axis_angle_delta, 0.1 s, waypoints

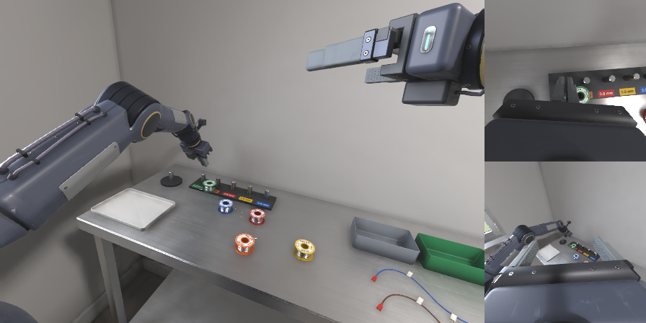R 343 -207 480, 70 70 -15, 69 -72 -8, 110. L 781 186 105, 53 -15 -84, -26 -97 1, 4. Camera 5 -155 468, 90 21 -38, 26 -96 8

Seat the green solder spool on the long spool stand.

right position: 0.0 -0.1 0.0
left position: -0.6 -0.5 -0.1; rotation: 0.03 0.03 1.00 1.5; gripper: 4.0
